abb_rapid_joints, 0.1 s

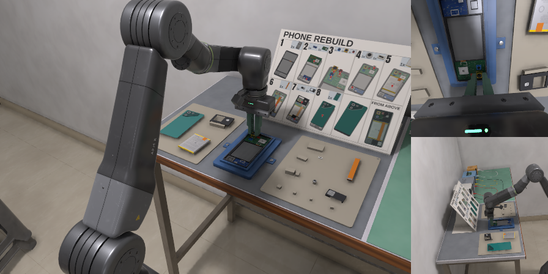R joints -6 42 68 0 69 6, 637 -10 32, 0 -1 -100, 0 100 -1, 12. Torso joints 381. Base. Camera -126 -405 602, 65 50 -57, 58 -82 -6
MoveAbsJ [-5.7,42.3,68.3,-0.5,69.3,5.8], vmax, fine, tool0;
g_MoveTo 12.0;
Set_torso [381.0];
Set_base [0.0,0.0,0.0];

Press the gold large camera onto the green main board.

MoveAbsJ [-5.6,42.4,68.4,-0.5,69.1,5.7], vmax, fine, tool0;
g_MoveTo 27.0;
Set_base [0.0,-0.1,0.0];
